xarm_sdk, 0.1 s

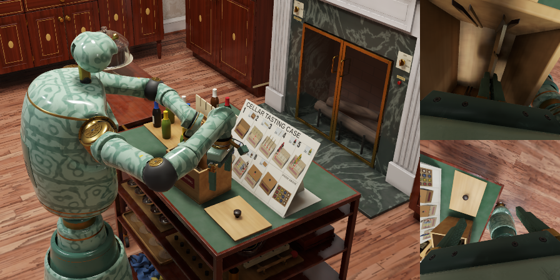R 420 -382 1040, 0 0 -100, -72 -70 0, 110. L 442 -65 869, 1 -1 -100, -95 -30 0, 4. Base. Camera -159 -1760 2072, 31 80 -51, 93 -37 0
right.set_servo_cartesian([419.8, -382.5, 1039.6, -180.0, 0.3, -45.9])
right.set_gripper_position(850)
left.set_servo_cartesian([441.5, -65.2, 869.3, -179.7, -0.5, -72.4])
left.set_gripper_position(33)
base.move(0.0, 0.0, 0.0)

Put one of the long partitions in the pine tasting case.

right.set_servo_cartesian([419.9, -382.4, 1039.5, -180.0, 0.3, -45.9])
left.set_servo_cartesian([442.0, -65.4, 869.8, -179.7, -0.5, -72.4])
left.set_gripper_position(126)
